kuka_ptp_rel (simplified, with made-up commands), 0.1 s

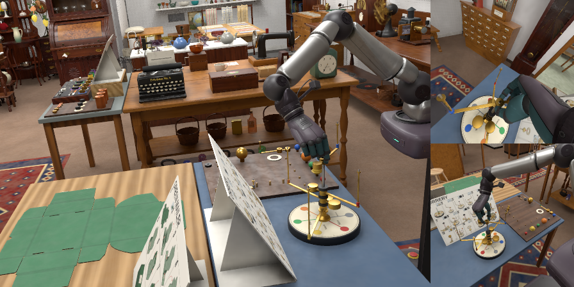R joints 3 49 45 75 9 72 -73, 462 297 220, -29 -8 -95, -28 96 1, 8, tips 15 31 124, 15 62 125, 7 45 63, -10 43 56, -22 42 51. Torso joints 668. Base. Camera 773 1422 736, -1 -93 -36, -99 5 -9

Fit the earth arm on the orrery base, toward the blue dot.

PTP_REL {A1 -0.13, A2 1.24, A3 -0.40, A4 0.59, A5 -0.40, A6 -1.46, A7 -0.77}
GRIP(0.0)
